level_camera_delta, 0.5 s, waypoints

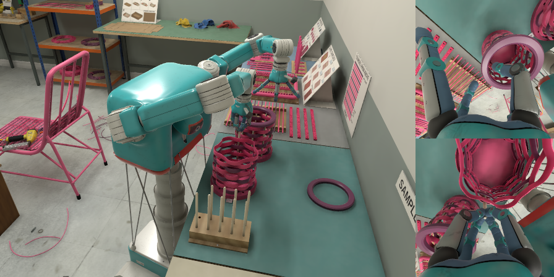R 139 654 1089, -1 100 1, -83 -1 55, 1, tips 0 -7 123, 7 0 122, 0 8 123, -8 0 122. L 309 599 1272, 0 100 -1, -21 -1 -98, 39, tips 0 26 123, 95 0 110, 0 -26 123, -95 0 109. Base. Camera 880, 1 54 84, 100 -2 0

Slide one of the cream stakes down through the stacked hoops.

R499509499500500500499t500522484i472500476m500468475r529500476 L500500500500500500501t500501500i502500498m500500500r498500498
